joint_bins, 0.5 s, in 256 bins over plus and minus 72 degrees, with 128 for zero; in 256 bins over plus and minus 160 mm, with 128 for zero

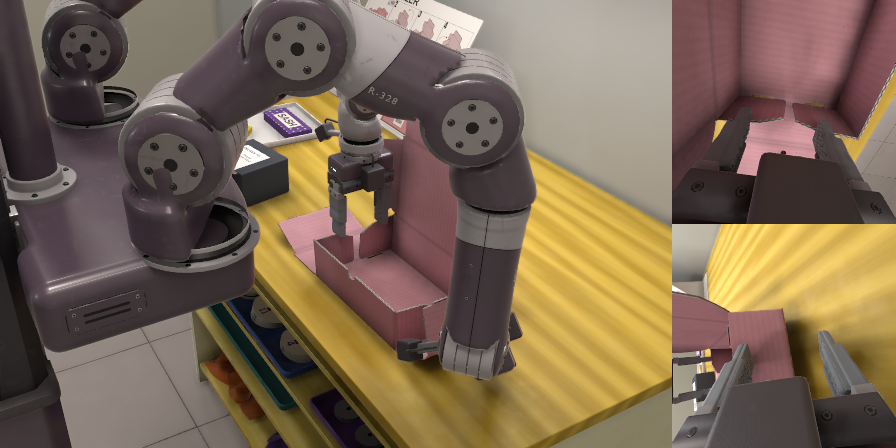R joints 34 47 55 80 -76 -57 57, 438 -227 70, 62 57 -55, 0 -69 -72, 73. L joints -14 44 27 93 0 16 -75, 429 94 82, 0 0 -100, -100 -1 0, 70. Torso joints 781. Base. Camera -152 -862 737, 42 75 -51, 87 -49 -1

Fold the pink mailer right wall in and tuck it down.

118 135 129 125 133 121 130 159 128 128 128 128 128 128 128 190 128 128 128 128
